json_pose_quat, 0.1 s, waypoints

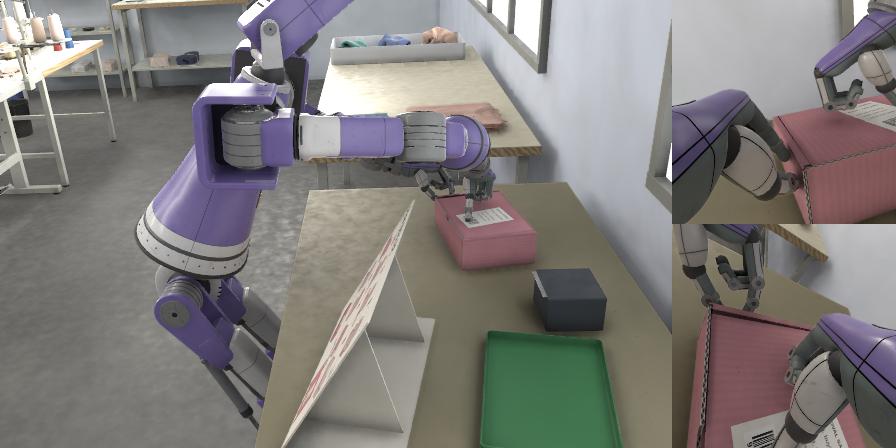R 537 169 876, 0 -2 -100, 42 91 -2, 51, tips 10 -30 114, 20 35 72, 6 36 72, -10 32 67. L 479 266 868, 45 -46 -77, -89 -13 -44, 7, tips 14 -31 125, 15 -62 125, 6 -44 74, -10 -40 66. Base. Camera 247 -1370 1579, -3 90 -43, 100 1 -5
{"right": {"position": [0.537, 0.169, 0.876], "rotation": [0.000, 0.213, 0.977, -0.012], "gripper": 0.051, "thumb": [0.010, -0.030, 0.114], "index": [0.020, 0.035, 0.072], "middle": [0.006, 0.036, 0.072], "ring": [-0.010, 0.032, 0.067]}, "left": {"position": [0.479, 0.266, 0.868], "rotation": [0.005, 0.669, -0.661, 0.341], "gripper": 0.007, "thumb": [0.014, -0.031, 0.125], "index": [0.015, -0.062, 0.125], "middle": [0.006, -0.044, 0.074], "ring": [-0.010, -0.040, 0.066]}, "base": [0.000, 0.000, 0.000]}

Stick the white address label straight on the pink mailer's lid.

{"right": {"position": [0.538, 0.178, 0.867], "rotation": [0.005, 0.214, 0.977, 0.005], "gripper": 0.035, "thumb": [0.008, -0.017, 0.120], "middle": [0.006, 0.035, 0.073]}, "left": {"position": [0.480, 0.265, 0.867], "rotation": [0.007, 0.669, -0.658, 0.346], "gripper": 0.005, "thumb": [0.018, -0.032, 0.124], "index": [0.015, -0.060, 0.125], "middle": [0.006, -0.044, 0.073]}, "base": [0.000, 0.000, 0.001]}
